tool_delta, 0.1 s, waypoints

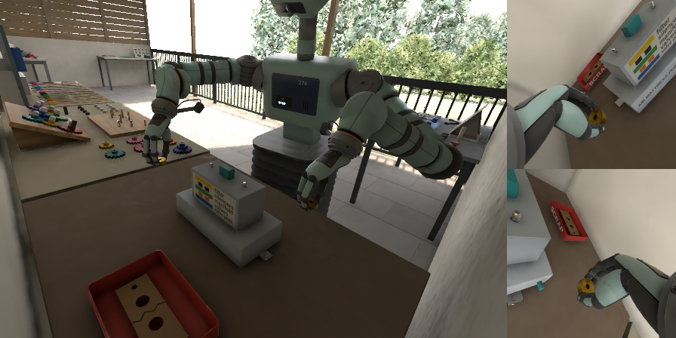R -224 269 570, 0 100 0, -31 -1 -95, 22, tips 13 22 104, 20 57 105, 5 56 105. L 138 269 411, 0 100 0, 77 0 64, 21, tips 13 -22 104, 21 -57 106, 6 -56 105. Base. Camera 1185, 3 44 90, 100 -7 0

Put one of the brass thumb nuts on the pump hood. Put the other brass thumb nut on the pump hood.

R516500487500500495486t501515496i499492498m500493498 L513490486500500499486t502484495i498509498m500507498 B500500500
